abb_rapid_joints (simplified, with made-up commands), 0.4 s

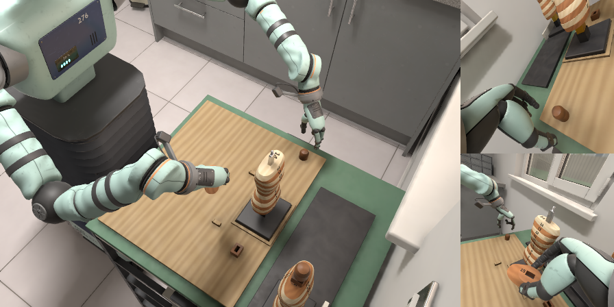R joints 54 24 -10 91 93 -107 51, 563 -75 218, -23 39 -89, 86 51 -1, 18, tips 13 14 105, 13 52 105, 6 38 53. L joints 71 53 -70 66 99 -44 7, 656 245 75, 0 -2 -100, -87 49 -1, 33, tips 12 -8 105, 13 -71 105, 6 -37 62. Torso joints 227. Base. Camera 856 -448 983, -32 48 -82, 83 55 -1
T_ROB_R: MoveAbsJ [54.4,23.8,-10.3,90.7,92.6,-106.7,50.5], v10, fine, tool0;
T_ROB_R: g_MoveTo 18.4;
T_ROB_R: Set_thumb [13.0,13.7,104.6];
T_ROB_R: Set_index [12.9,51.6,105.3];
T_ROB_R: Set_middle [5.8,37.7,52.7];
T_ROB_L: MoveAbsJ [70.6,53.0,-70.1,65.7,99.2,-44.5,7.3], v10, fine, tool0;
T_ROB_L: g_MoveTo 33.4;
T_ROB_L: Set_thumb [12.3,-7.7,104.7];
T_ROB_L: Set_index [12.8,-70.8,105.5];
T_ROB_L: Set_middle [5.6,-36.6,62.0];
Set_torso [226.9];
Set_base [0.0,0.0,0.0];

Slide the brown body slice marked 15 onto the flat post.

T_ROB_R: MoveAbsJ [62.3,23.4,-10.7,87.8,81.9,-106.5,66.5], v200, fine, tool0;
T_ROB_R: g_MoveTo 2.7;
T_ROB_R: Set_thumb [14.5,31.2,101.6];
T_ROB_R: Set_index [15.9,35.2,99.3];
T_ROB_R: Set_middle [5.8,37.8,52.6];
T_ROB_L: MoveAbsJ [70.3,52.5,-70.0,64.5,99.6,-44.7,5.3], v20, fine, tool0;
T_ROB_L: g_MoveTo 33.5;
T_ROB_L: Set_thumb [12.4,-6.9,104.6];
T_ROB_L: Set_index [12.9,-71.2,105.5];
T_ROB_L: Set_middle [5.6,-36.6,62.1];
Set_base [0.0,-0.1,0.0];
